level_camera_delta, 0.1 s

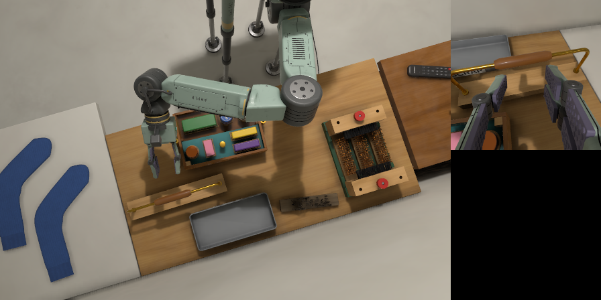R -166 957 50, 6 58 -81, -100 0 -8, 48. Base. Camera 1923, 0 99 11, 100 0 0

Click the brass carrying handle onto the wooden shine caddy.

R489501493499480500500 B500500500
